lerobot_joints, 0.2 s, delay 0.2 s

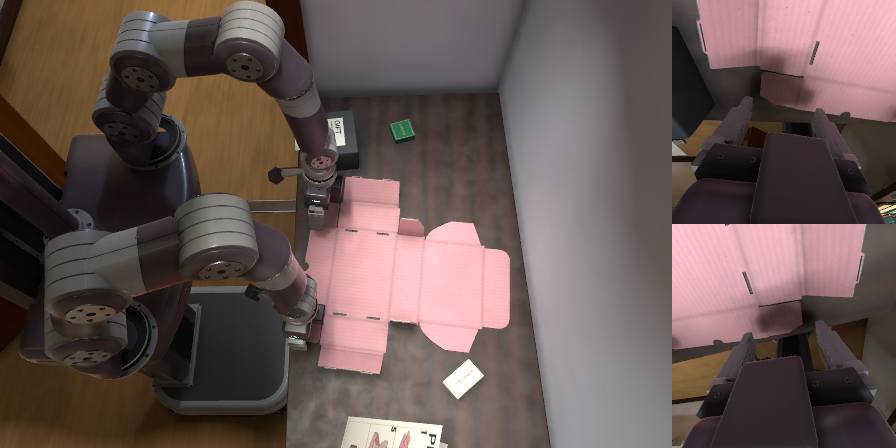R joints -14 27 44 104 28 9 -6, 334 -106 47, -6 6 -100, -13 -99 -5, 86. L joints -5 32 36 103 13 13 -15, 363 152 51, -8 -4 -100, -12 -99 5, 86. Torso joints 802. Base. Camera 468 -394 1119, -6 43 -90, 100 1 -6
{"right_j1.pos": -13.8, "right_j2.pos": 26.6, "right_j3.pos": 44.0, "right_j4.pos": 103.8, "right_j5.pos": 27.6, "right_j6.pos": 8.7, "right_j7.pos": -6.1, "right_grip.pos": 92, "left_j1.pos": -4.8, "left_j2.pos": 32.2, "left_j3.pos": 35.8, "left_j4.pos": 103.2, "left_j5.pos": 12.6, "left_j6.pos": 13.3, "left_j7.pos": -14.7, "left_grip.pos": 92, "t1.pos": 801.6, "forward.pos": 0.0, "left.pos": 0.0, "turn_left.pos": 0.0}

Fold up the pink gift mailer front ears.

{"right_j1.pos": -14.9, "right_j2.pos": 28.0, "right_j3.pos": 47.6, "right_j4.pos": 99.8, "right_j5.pos": 30.7, "right_j6.pos": 8.0, "right_j7.pos": -8.0, "right_grip.pos": 85, "left_j1.pos": -4.4, "left_j2.pos": 36.1, "left_j3.pos": 36.2, "left_j4.pos": 100.6, "left_j5.pos": 11.1, "left_j6.pos": 12.2, "left_j7.pos": -14.2, "left_grip.pos": 85, "t1.pos": 801.6, "forward.pos": 0.1, "left.pos": -0.1, "turn_left.pos": 0.0}
